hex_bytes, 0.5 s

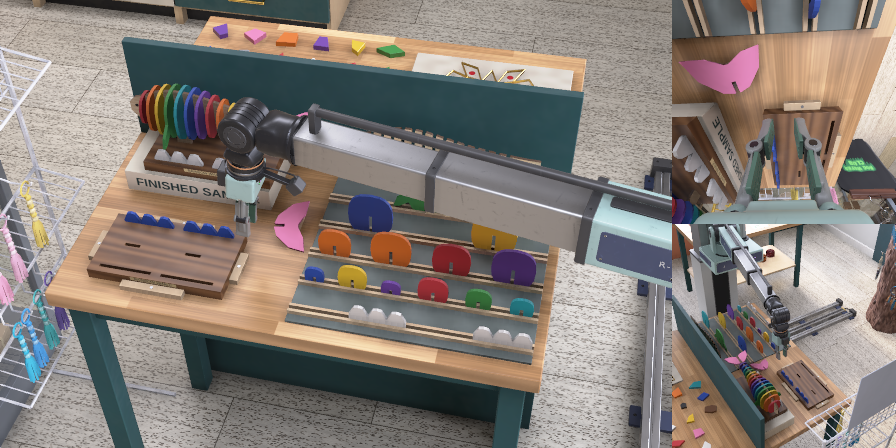R -209 1294 1320, -9 100 2, -25 0 -97, 26. Base. Camera 1384, -3 70 71, 100 4 0

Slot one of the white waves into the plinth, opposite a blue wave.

D8798F6E07F26E27ECBAA800800800
